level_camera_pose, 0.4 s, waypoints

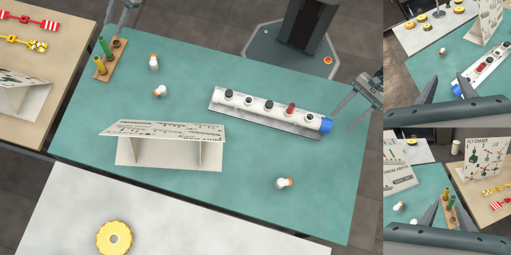R -348 1260 849, -46 75 -47, -72 0 70, 53. L 470 1264 457, -47 79 -40, -65 0 76, 59. Base. Camera 1476, -4 94 33, 100 4 0
R413815462454575453428500570053 L617816364453579460435500576059 B500500500

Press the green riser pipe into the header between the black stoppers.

R402820460453574453429500571053
